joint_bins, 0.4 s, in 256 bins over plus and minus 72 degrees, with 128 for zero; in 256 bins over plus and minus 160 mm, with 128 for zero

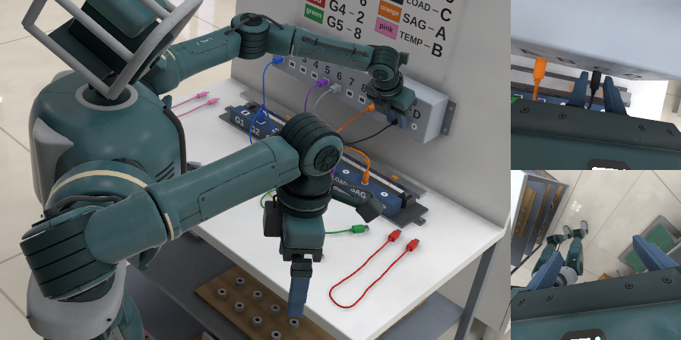R joints 7 123 20 109 -49 102 -153, 313 -365 411, 0 0 -100, 0 -100 0, 110. L joints 97 43 -102 59 72 -70 -116, 663 433 196, 38 33 -86, 67 -74 1, 25. Torso joints 485. Base. Camera 171 -1109 1090, 9 82 -56, 100 -5 8

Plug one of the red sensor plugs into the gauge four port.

128 128 128 128 128 128 128 255 128 128 128 128 128 128 128 57 128 128 128 128
